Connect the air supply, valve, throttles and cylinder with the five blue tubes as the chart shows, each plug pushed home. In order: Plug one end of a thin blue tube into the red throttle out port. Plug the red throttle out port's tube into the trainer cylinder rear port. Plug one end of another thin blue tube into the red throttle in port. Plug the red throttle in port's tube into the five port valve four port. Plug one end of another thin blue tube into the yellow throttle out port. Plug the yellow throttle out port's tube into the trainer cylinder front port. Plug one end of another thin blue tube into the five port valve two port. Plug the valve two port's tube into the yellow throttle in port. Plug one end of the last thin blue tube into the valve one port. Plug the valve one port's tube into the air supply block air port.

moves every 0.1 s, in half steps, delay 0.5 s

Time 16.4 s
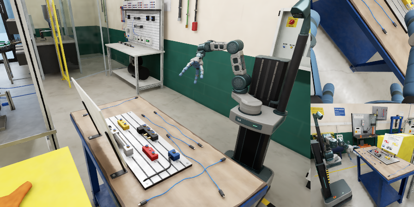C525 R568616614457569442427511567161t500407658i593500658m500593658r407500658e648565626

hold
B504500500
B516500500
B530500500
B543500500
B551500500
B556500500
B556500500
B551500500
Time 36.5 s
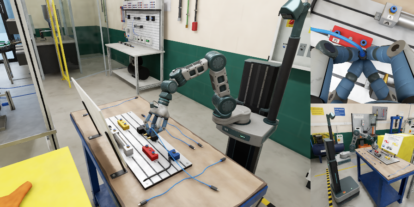C525 R494648471465582455480540589007t500483655i518500656m500509653r493500653e579564516

R479518477484500506500
R488520486490500504500
R496522496
R500518500
R500514500i452501454
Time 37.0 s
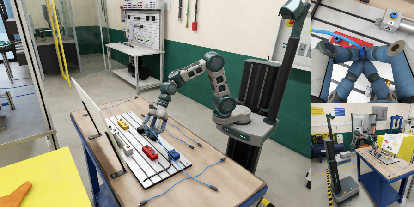C525 R490650467462576447478548585007t500483655i518500656m500509653r493500653e574566517

R500512500i452501454
R500512500i452501454
R500514500i452501454
R500516500i452501454
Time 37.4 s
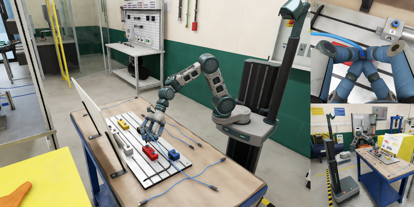C525 R489654465461573444478551583007t500483655i518500656m500509653r493500653e570568517

R500516500i452501454
Ri452501454
Ri452502454
R500510500i452502454
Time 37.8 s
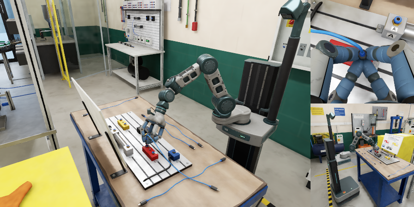C525 R489656465461573444477552583007t500483655i518500656m500509653r493500652e569568516

Ri452502454
R500518502i452502454
R500526502i452502454
R502532502i452502454
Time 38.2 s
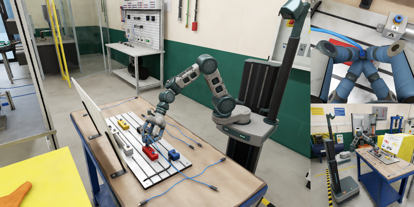C525 R489657465460572444477552582007t500483655i518500656m500509653r493500652e569569516

R502538502t500533476i453500457
hold
hold
R500536500508500490500m500463465
R498538500512500486500
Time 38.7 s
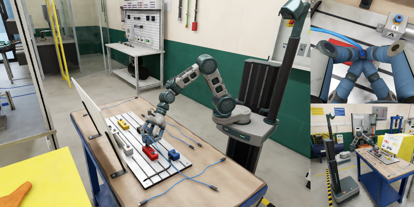C525 R489658465459571443476552582007t500483655i518500656m500509652r493500652e568569517

hold
R500538500
hold
hold
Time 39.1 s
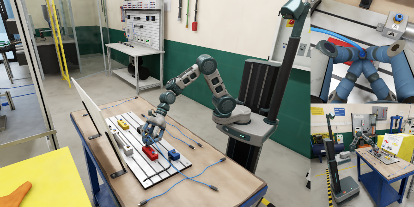C525 R489659465459571443476552582006t500483655i518500656m500508651r492500653e568569516

R500528500
R500518500t500526483i461500470m500471475r531500473
R500510500504502494500t500509495i485500492m500489493r512500492
R500502500t500499500i501500500m500501500r499500500
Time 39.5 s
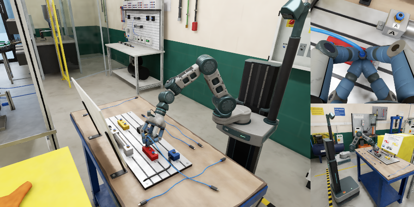C525 R489659465461574445477550584005t500483655i518500656m500507651r492500653e568569516

R500500500t500497500i503500500m500503500r497500500
Rt500496500i504500500m500505501r496500500
R498500500m500504500
Ri502500499
Rt500499500i500500499m500501500
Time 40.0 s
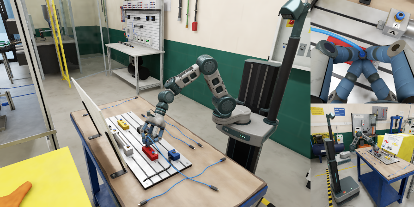C525 R489659465463576447479549584007t500482656i520500656m500508651r491500653e569569515

hold
R500496502t500495500i503500500m500508502r491500501
R508484510t500493501i504500501m500512504r488500503
R515468520500496500500t500495501i505500501m500513504r488500503
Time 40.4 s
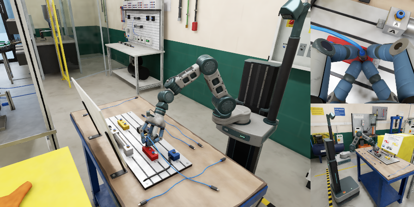C525 R489659465463576447479549585016t500478656i524500657m500512652r486500654e569569515

R521452527500488502500t500498501m500510503r491500502
R525442527500480504500i502500501m500506503r495500502
R523438521504468512500t500500501m500504502r497500501
R522440511505458520500i501500501r498500501
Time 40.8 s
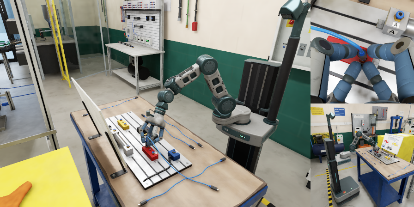C525 R490656467463576447479549585030t500472656i526500656m500520654r478500655e570568516

R518444502507452526500
R518448496507448530500
R520454489507444530500
R523460481507444530500
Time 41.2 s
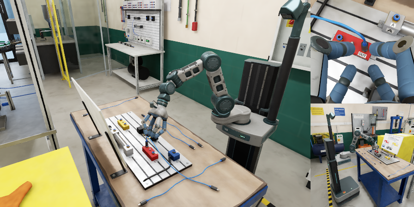C525 R495644472468575442461545580039t500471657i529500657m500528657r472500657e576565521

R527468473507446530500
R533472465505446530500
R535478459503444530500
R537484455503444528500
